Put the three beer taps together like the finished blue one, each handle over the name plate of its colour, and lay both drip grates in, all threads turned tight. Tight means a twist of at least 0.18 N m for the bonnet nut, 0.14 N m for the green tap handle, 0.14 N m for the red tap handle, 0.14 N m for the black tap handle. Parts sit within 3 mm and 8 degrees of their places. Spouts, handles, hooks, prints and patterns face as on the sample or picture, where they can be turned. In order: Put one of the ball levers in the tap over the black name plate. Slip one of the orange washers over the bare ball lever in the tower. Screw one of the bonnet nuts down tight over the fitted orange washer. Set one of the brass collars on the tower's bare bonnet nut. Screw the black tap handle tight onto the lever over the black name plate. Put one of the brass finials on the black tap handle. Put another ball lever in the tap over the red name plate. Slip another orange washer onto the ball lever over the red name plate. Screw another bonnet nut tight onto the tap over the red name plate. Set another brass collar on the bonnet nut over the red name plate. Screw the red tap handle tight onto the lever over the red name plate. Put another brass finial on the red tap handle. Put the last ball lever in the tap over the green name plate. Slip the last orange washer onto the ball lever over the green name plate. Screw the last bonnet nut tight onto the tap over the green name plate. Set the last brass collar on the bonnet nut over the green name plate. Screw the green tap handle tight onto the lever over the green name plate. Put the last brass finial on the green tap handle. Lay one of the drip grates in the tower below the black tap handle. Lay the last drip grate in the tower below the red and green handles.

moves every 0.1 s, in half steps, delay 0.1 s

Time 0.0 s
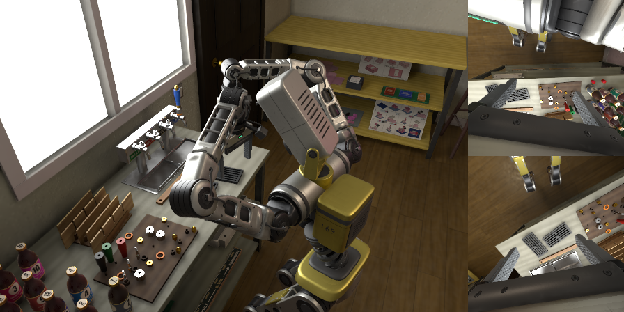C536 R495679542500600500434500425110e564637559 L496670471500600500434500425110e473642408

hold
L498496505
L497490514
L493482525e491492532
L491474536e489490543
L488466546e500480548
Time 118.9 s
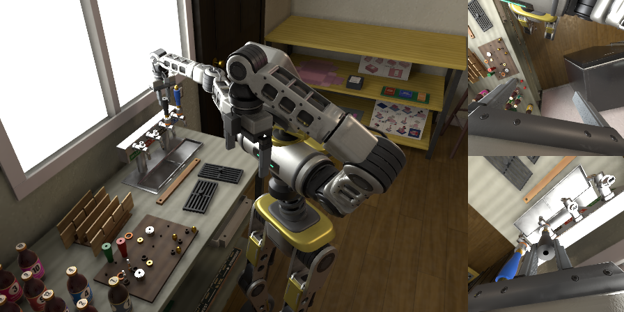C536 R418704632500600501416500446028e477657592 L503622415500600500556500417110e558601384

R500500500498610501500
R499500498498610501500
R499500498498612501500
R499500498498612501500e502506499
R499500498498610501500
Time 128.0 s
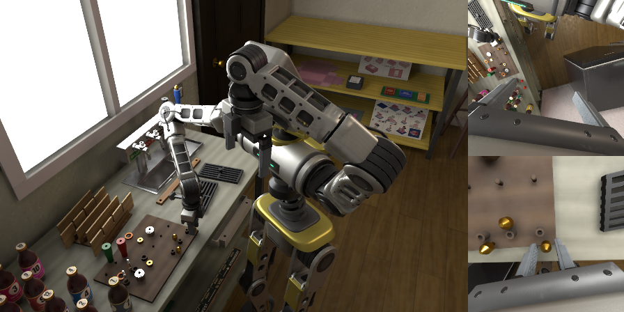C536 R456773505499600500525500597021e439676560 L503622415500600500556500417110e558601384

hold
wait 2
R499484503
R496468510
R492452527
R487440542
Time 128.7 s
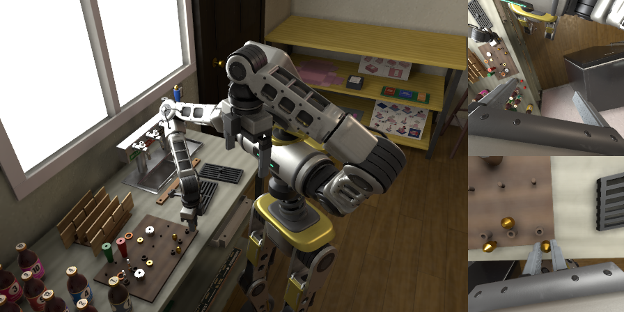C536 R455770506499600500525500597018e440674563 L503622415500600500556500417110e558601384

R484434561
R480434573
R477436581
R476440583e616464572
R475440586e620470555
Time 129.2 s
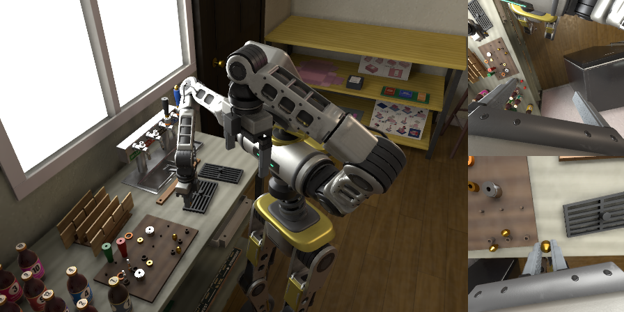C536 R451752522499600500525500597018e461661584 L503622415500600500556500417110e558601384

R476440585e614476540
R476440585e604480527
R475442586e591482517
R475442586e574488507
R475442586502498499500e562488505
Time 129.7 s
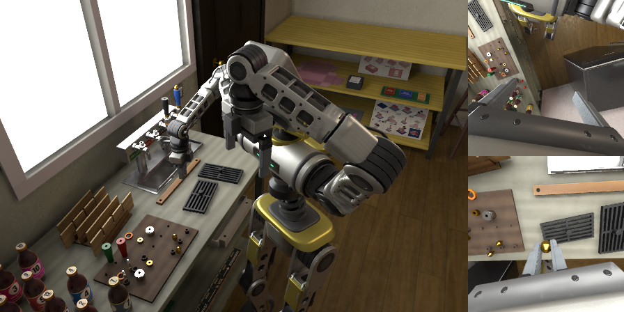C536 R444736546499600499525501597018e490655595 L503622415500600500556500417110e558601384

R475444586e548490500
R473446587e534494499
R473446587
R475446588
R475446588
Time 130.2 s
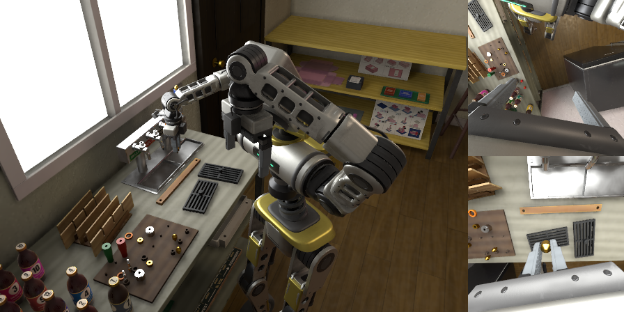C536 R436719572500600500525500597018e504652595 L503622415500600500556500417110e558601384

R473446589e500498500
R473448589e489500500
R473450589e478496500
R474450590e474494500
R474452590e465490499
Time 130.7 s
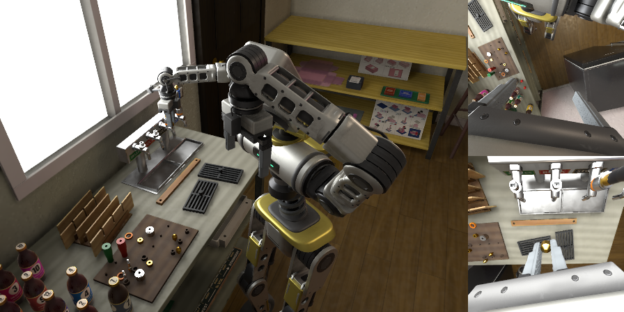C536 R429706594500600500524500597018e502651595 L503622415500600500556500417110e558601384

R474452590e456492498
R472452591e446492496
R473454589e443492493
R474458584
R479472576
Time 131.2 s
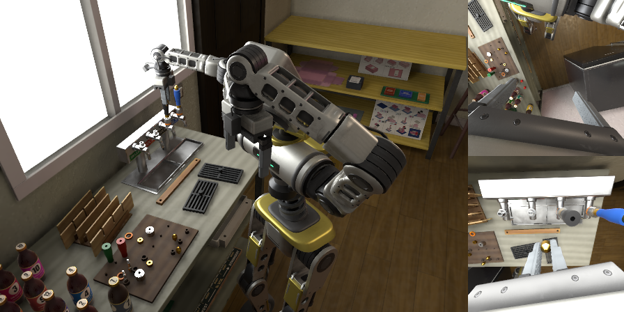C536 R422692618500600499524501597018e489649594 L503622415500600500556500417110e558601384

R482486561
R487502542
R494514522
R497512510
hold
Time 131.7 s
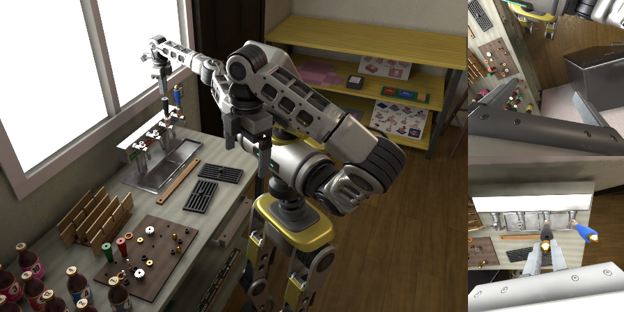C536 R418690632500600500524500597018e476648591 L503622415500600500556500417110e559601384

hold
hold
R500504500
R500510500
R498514501
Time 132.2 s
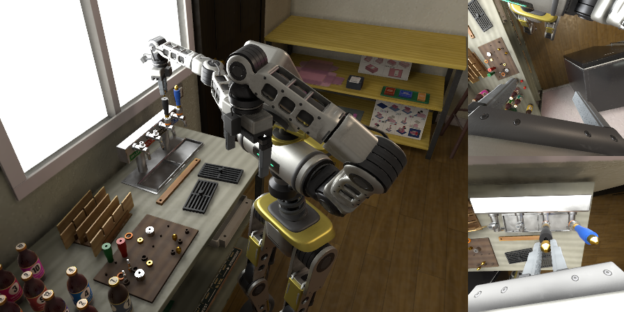C536 R418691632500600500524500597018e476649591 L503622415500600500556500417110e559601384

R498514501
R500512500
R502510499
R500512500
R500516500
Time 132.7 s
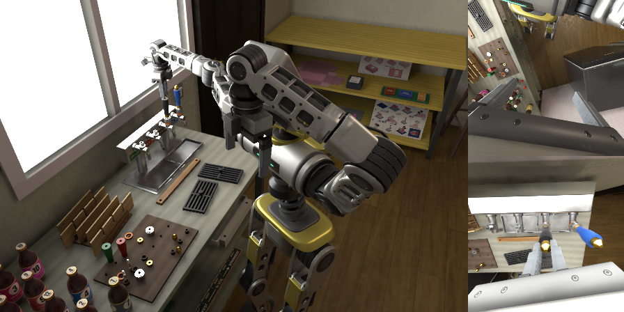C536 R418694632500600500524500597018e477650591 L503622415500600500556500417110e558601384

R497520499
R498524501
R498524501
R498522501
R496522502
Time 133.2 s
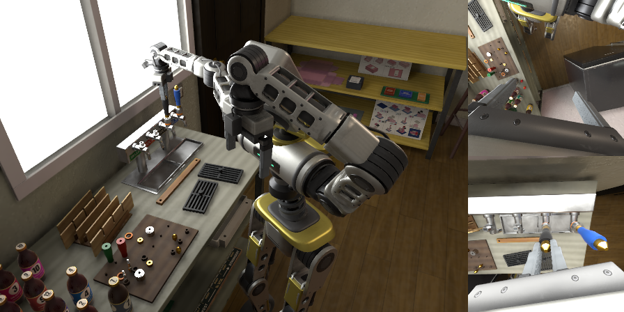C536 R418697632499600500525500597018e478651592 L503622414500600500556500417110e559601384

hold
hold
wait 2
R496514502
R496508502
R496502502
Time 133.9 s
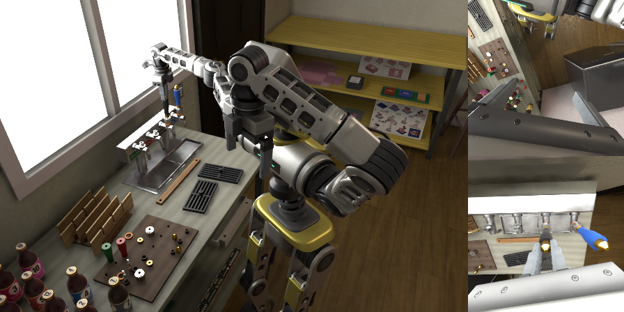C536 R418697632499600500525500597018e478651592 L503622414500600500556500417110e559601384

R498496501
R498494501
R500492500
hold
hold
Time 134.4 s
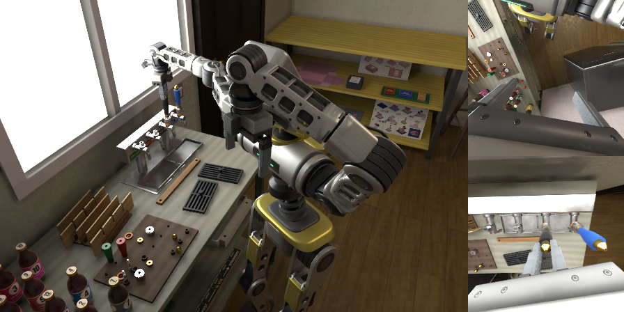C536 R418697632500600500524500597018e477650591 L503622415500600500556500417110e558601384

hold
R500500500
R500502500500500500516
R500504500
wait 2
R500498500
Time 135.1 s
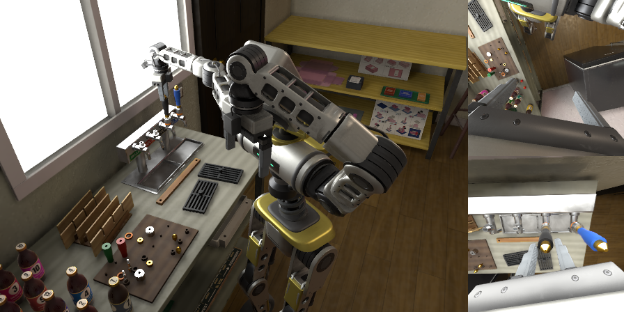C536 R418697632500600500524500597034e477650591 L503622415500600500556500417110e559601384

R500488500
R500476500
R500466500
R500462500e490496496
R500468500
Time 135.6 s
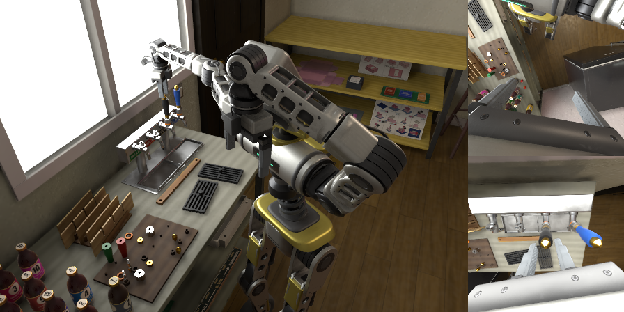C536 R418691632500600500524500597034e475649591 L503622415500600500556500417110e559601384

R500478500
R500490500
hold
R500500500
hold
R499498498
R499486492
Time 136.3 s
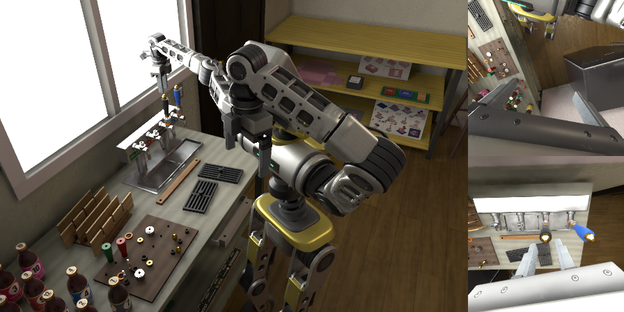C536 R418687632500600500524500597034e474648590 L503622415500600500556500417110e558601384

R500476483
R497484460500498500500
R493500436
R491520415500498500500e548492511
R492534402500498500488
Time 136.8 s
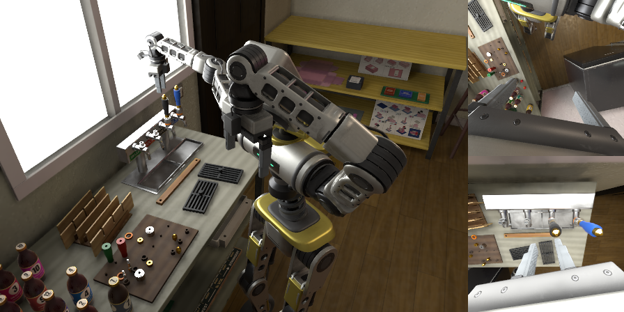C536 R417684624500600500523500597034e479647592 L503622415500600500556500417110e558601384

R495540396499496498500
R493542397
R491544398498498501500
R491544398498498501500
R491542398498496501500e489512500
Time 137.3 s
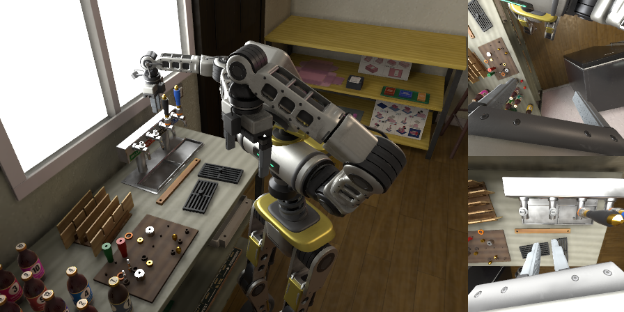C536 R415696594500600501521499598022e487647593 L503622415500600500556500417110e558601384

R489542399e478516498
R489542399500496500500
R491542398
R491544398
R491544398498498501500
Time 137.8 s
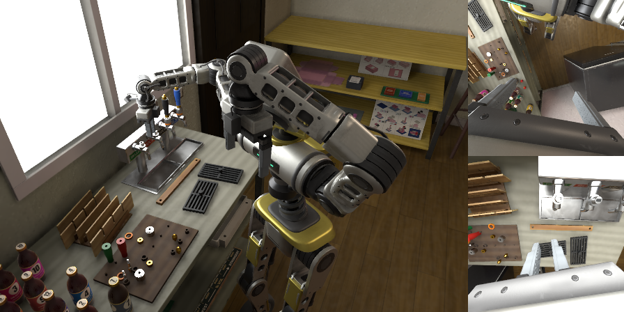C536 R413706568500600501518499598022e481649592 L503622415500600500556500417110e558601384

R491542398498496501500
R492540400500496500500
R492542400499496498500
R491542398
R491542398498496501500
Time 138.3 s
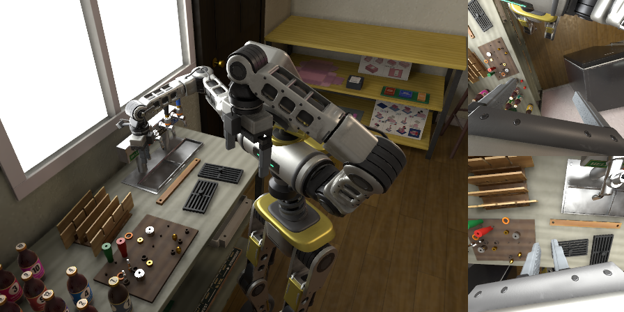C536 R410718540500600501515499599022e465655587 L503622415500600500556500417110e558601384

R489542399
R490542401500498500500
R492542400500498500500
R491542398500496500500
R492542400e444536426
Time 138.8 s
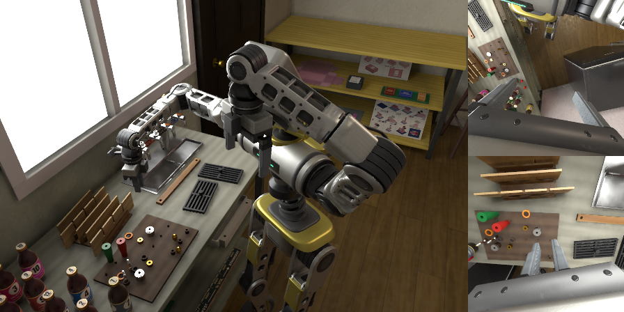C536 R408731510501600500512500599022e443669569 L503622415500600500556500417110e558601384

R492544400500496500500
R489542399
R491542398498498501500
R492542400499498503500
R493544403499496503500
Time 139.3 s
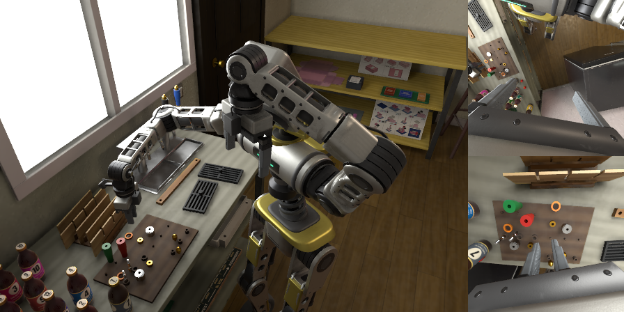C536 R405742485501600500510499600022e433677550 L503622415500600500556500417110e558601384

R493544408500496500500
R493544425
R494542444
R495536467
R498526484498498501500
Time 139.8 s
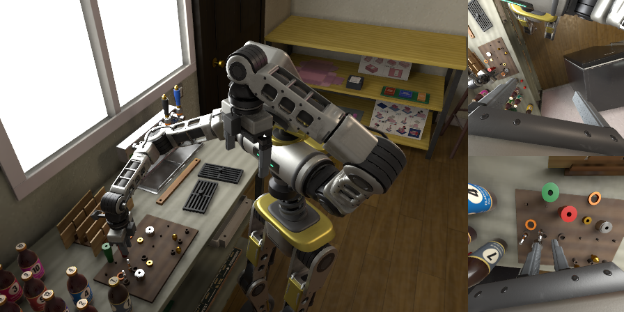C536 R404754462501600501508499600022e430685528 L503622415500600500556500417110e558601384

R500514494
hold
hold
R501508502
R502520499499502503500
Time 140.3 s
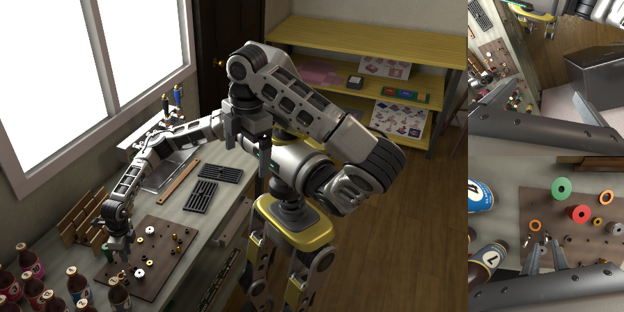C536 R403758460501600500507500600022e431687525 L503622415500600500556500417110e558601384

R502532499
R500536500
R500532500
R500524500
R500514500
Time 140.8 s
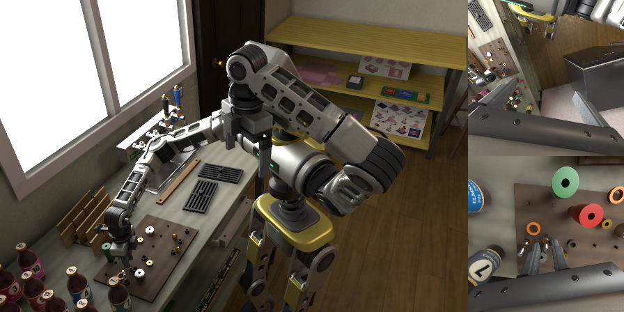C536 R404766460500600500508500600022e432690524 L503622415500600500556500417110e558601384

R500508500
hold
hold
R500500500500500500478
hold
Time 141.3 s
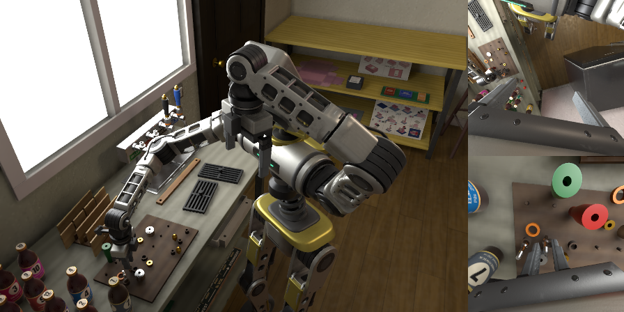C536 R404767460499600500508500600022e432691523 L503622415500600500556500417110e558601384

hold
hold
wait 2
R500490500
R500478500
R500462500
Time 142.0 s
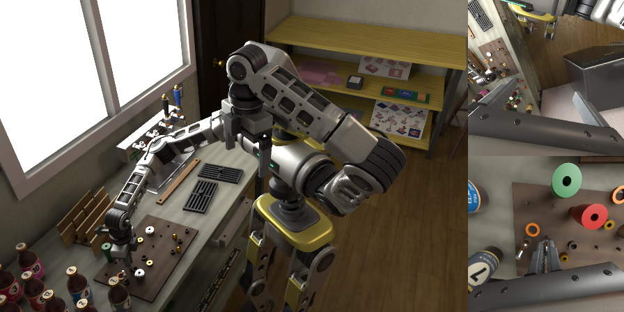C536 R404767460500600500507500600007e432691523 L503622415500600500556500417110e558601384

R500452500
R500452500
R500460500
R500476500
R500492500
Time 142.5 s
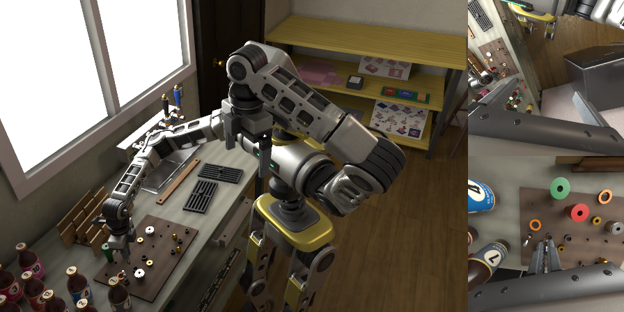C536 R404755460499600500508500600007e430686526 L503622415500600500556500417110e558601384

hold
hold
R500486504
R501470513500502500500
R501458534500510500500
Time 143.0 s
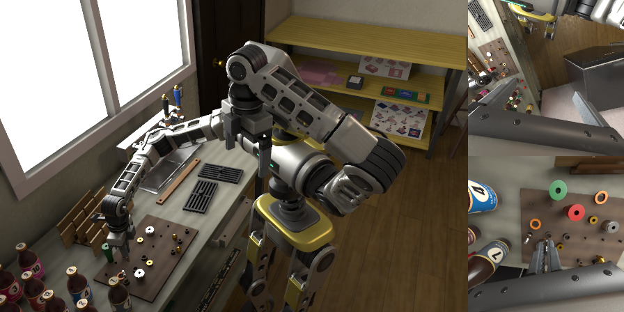C536 R404752461499600500508500600007e430686527 L503622415500600500556500417110e558601384

R502456558500518500500
R502460579500522500500
R504466594499524498500
R504470600501524497500
R503472602502524499500
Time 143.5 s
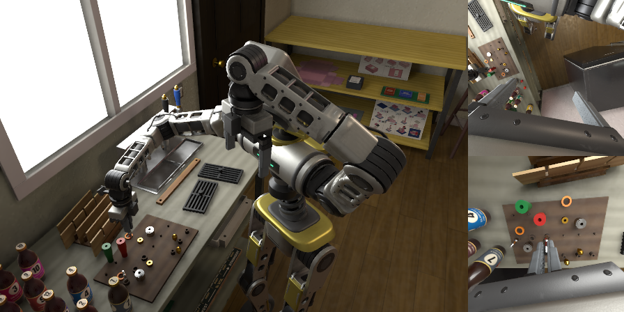C536 R404742480499600499526501597007e432680544 L503622415500600500556500417110e558601384

R503474602502526499500
R503474602500526500500
R502474601500524500500
R502474601500524500500
R503474602501526497500
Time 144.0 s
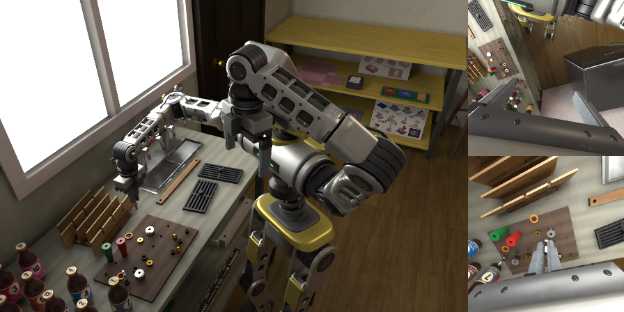C536 R405734508499600500548501588007e442670567 L503622415500600500556500417110e558601384

R503472602499526498500
R502472601500524500500
R502474601500524500500
R502474601500526500500
R503474602502526499500e554468532
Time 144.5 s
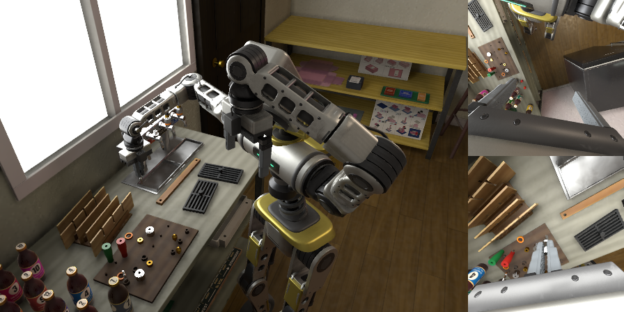C536 R405727536499600500568501574007e457659582 L503622415500600500556500417110e558601384

R503474602502526499500e552474526
R503474602500524500500e550478523
R503474602500524500500
R503472602502526499500
R503472602502526499500
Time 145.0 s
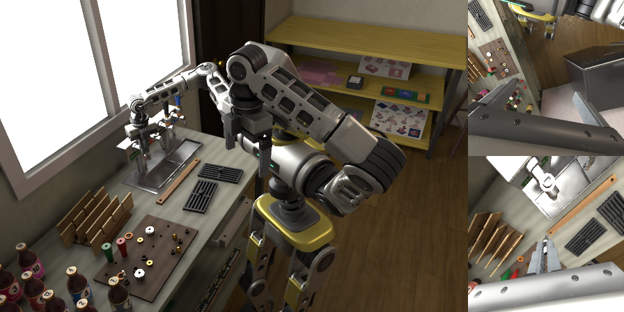C536 R406719564500600500583500555007e471651589 L503622415500600500556500417110e558601384

R502474601500524500500
R502474601500524500500
R502474601502526499500e515500505
R501476599502524499500
R502480594500522500500
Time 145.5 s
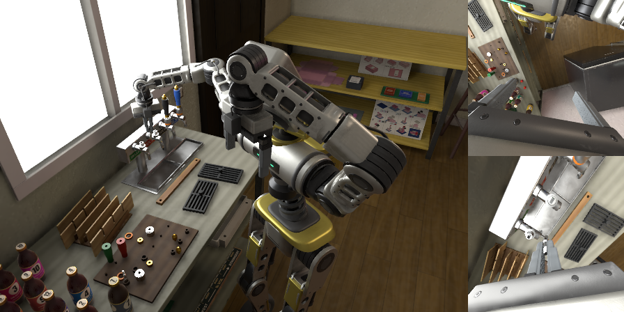C536 R407712592500600500594500534007e478648591 L503622415500600500556500417110e558601384

R503490581500520500500
R502502564503516501500
R500512541503510501500
R500516522
R500512506
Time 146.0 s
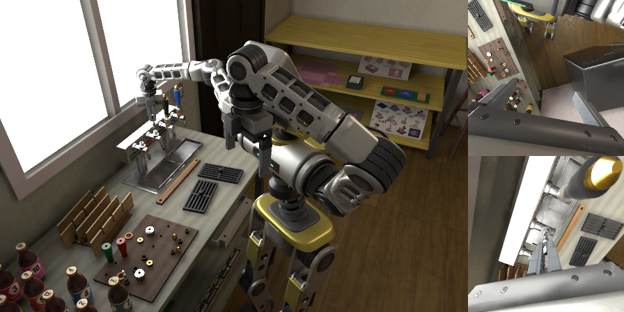C536 R407712610500600501598500520007e477649591 L503622415500600500556500417110e558601384

hold
R500500500
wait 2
R499504498497500499500
R499508498
R497510499
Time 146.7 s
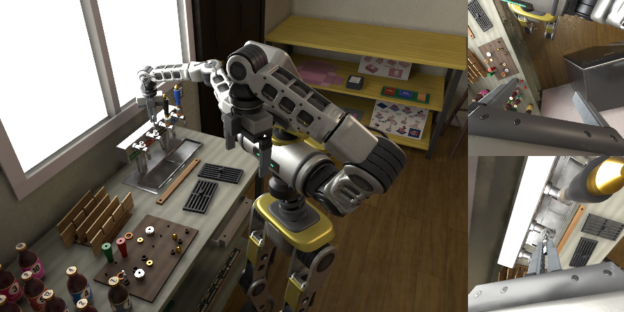C536 R407714610500600500598500520007e476649591 L503622415500600500556500417110e558601384

R500510500
R500510500
R500510500
R500510500
R500510500
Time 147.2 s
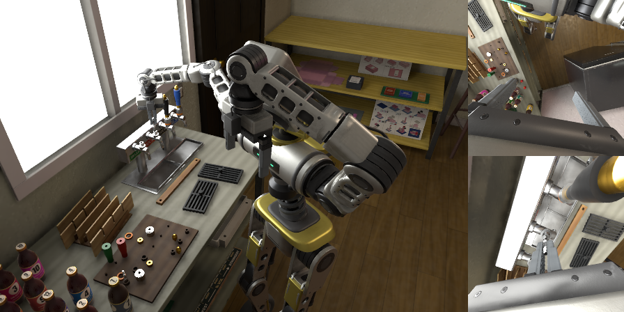C536 R407716610500600500598500520007e476650591 L503622415500600500556500417110e558601384

R500510500
R498516501
R498502501500500500500
hold
hold
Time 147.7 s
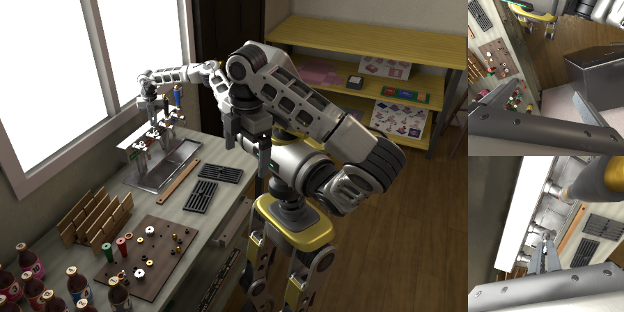C536 R407717610500600499598500520007e475650591 L503622415500600500556500417110e558601384

hold
R498500501500500500500
hold
hold
R500500500500488500500
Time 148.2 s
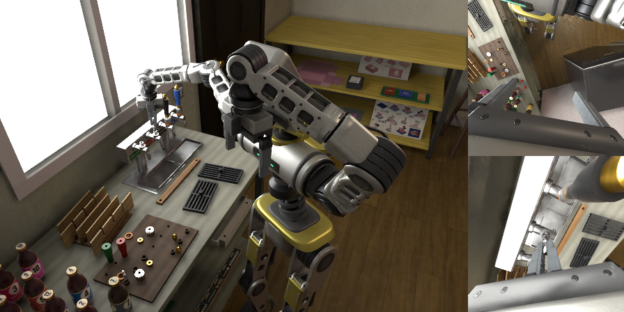C536 R407717610500600499598500520007e475650591 L503622415500600500556500417110e558601384

R500502500500472500500
R500504500500462500500
R500506500500462500500
R500506500500484500500
R500508500500516500500
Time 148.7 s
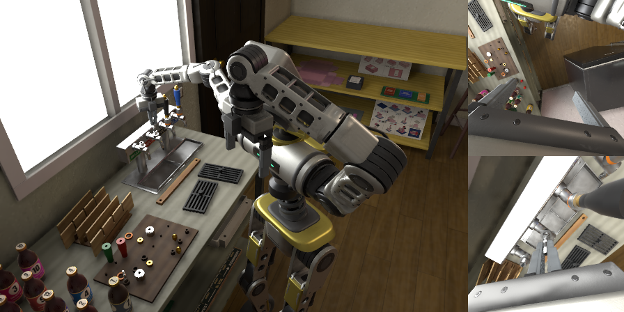C536 R407717610500600500590500544007e475650591 L503622415500600500556500417110e558601384

R500506500500534500500
R500500500500538500500
R500498500500538500500
R500498500500540500500
R500498500500540500500
